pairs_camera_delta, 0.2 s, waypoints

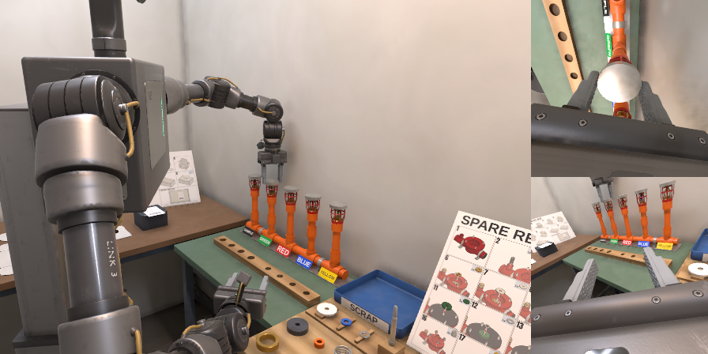R -38 255 931, 19 -25 95, 98 5 -18, 66. L 27 13 1540, 0 97 25, 93 -9 36, 57. Base. Camera 668, 1 -97 -25

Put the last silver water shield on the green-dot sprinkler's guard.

R: position x=+0 y=+0 z=+0 rotation rx=+0.0 ry=+0.1 rz=-0.1 | L: position x=+0 y=+1 z=+0 grip=-10 | base forward=+0 left=+0 turn_left=+0.0
